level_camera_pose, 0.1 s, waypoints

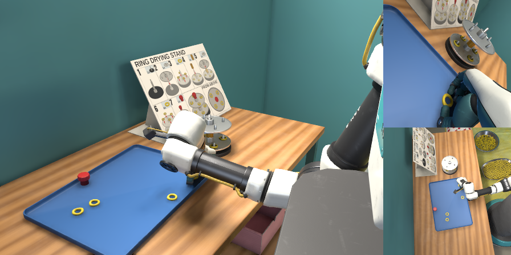R 4 502 809, 1 100 0, 28 0 96, 12, tips 17 28 107, 17 67 108, 6 43 75, -10 40 66, -22 39 60. Base. Camera 502, 0 39 92, 100 0 0
R501626452501600500528500596012t500500500i500500500m500500500r500500500l500500500 B500500500

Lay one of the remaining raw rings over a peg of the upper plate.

R501626452499600500528500596012t500501500i500497499m500500498r500501499l500501499
